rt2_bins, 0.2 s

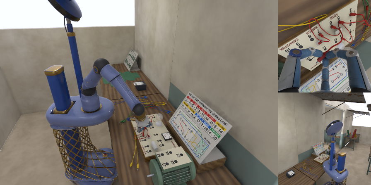R 486 -185 167, 16 43 -89, 57 70 44, 8, tips 0 -14 131, 8 7 129, -7 8 129. Base. Camera 472 -1036 909, -3 88 -48, 100 3 1

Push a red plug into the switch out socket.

0 130 136 124 164 147 90 255 128 128 128 128 128 128 127 128 129 128 128 128
